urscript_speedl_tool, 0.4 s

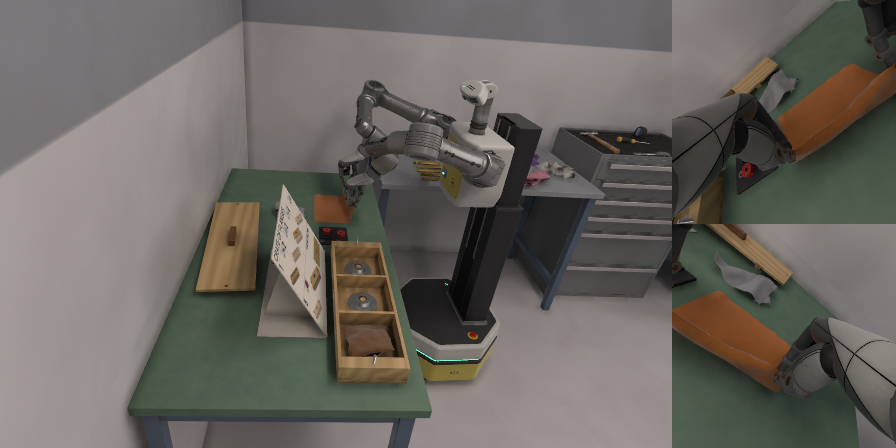R 103 784 1696, 0 100 0, -99 0 -10, 0, tips 18 44 132, 18 58 133, 7 48 68, -11 46 60. L 123 783 1499, -1 100 0, 100 1 0, 0, tips 17 -41 135, 18 -57 136, 7 -48 68, -11 -47 60. Base. Camera 866, 4 51 86, 100 -7 0

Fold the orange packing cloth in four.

speedl(in_tool([0.000, 0.000, 0.000, 0.00, 0.00, 0.00]), a=5) # right
rq_move(255) # right
set_thumb([0.000, 0.000, 0.000]) # right
set_index([0.000, 0.000, 0.000]) # right
set_middle([0.000, 0.000, 0.000]) # right
set_ring([0.000, 0.000, 0.000]) # right
speedl(in_tool([0.000, 0.000, 0.000, 0.00, 0.00, 0.00]), a=5) # left
rq_move(254) # left
set_thumb([0.000, 0.000, 0.000]) # left
set_index([0.000, 0.000, 0.000]) # left
set_middle([0.000, 0.000, 0.000]) # left
set_ring([0.000, 0.000, 0.000]) # left
set_base([0.000, 0.000, 0.000])
